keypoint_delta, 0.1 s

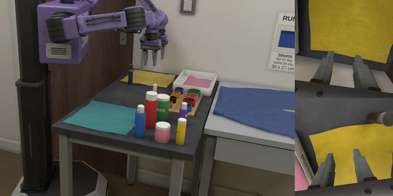R 41 407 1641, 3 100 -1, -96 3 28, 38. L 88 407 1806, 3 100 -1, -96 3 28, 39. Base. Camera 517, 2 34 94, 100 -7 0

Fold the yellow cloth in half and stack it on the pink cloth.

R491507503493502502493498501 L490507503492498502493502502 B500500500
